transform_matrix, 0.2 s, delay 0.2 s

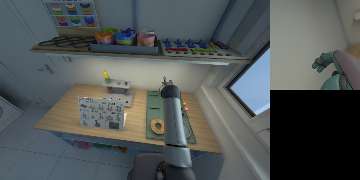R 874 -104 215, 88 17 -45, 22 -97 6, 67, tips 15 6 124, 24 88 126, 7 88 126, -10 41 66, -22 39 59. Base. Camera 26 163 861, 72 8 -69, 11 -99 0
matrix: 0.424 0.223 0.878 0.874 0.152 -0.973 0.174 -0.104 0.893 0.060 -0.446 0.215; gripper: 0.067; thumb: 0.015 0.006 0.124; index: 0.024 0.088 0.126; middle: 0.007 0.088 0.126; ring: -0.010 0.041 0.066; little: -0.022 0.039 0.059
base: 0.000 0.000 0.000

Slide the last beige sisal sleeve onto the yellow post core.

matrix: 0.427 0.212 0.879 0.874 0.148 -0.975 0.163 -0.108 0.892 0.060 -0.448 0.122; index: 0.024 0.087 0.125; middle: 0.007 0.087 0.126
